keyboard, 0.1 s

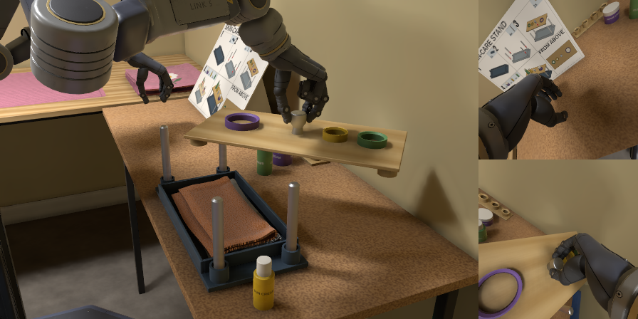R 106 291 841, 1 100 0, 94 -1 35, 22, tips 15 27 124, 24 62 125, 6 65 126, -10 42 56, -22 42 51. L -242 409 1329, 0 100 0, -93 0 -36, 34, tips 15 -22 125, 21 -71 125, 4 -72 125, -13 -72 122, -28 -74 109. Base. Camera 521, 0 41 91, 100 1 0

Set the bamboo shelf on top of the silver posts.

R> a5 r2 q4 x15 L> x1
